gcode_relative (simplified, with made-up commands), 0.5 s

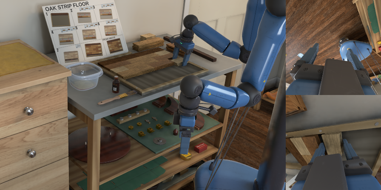R 384 -323 832, 14 -15 -98, -70 68 -20, 62. L 381 457 828, 0 0 -100, 0 -100 0, 94. Base. Camera 500 1690 1626, 3 -89 -45, -100 -7 7

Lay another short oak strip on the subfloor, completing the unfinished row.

T1 G91 G1 X11.2 Y-9.8 Z4.9 A-2.2 B-2.7 C0.1 S61.7
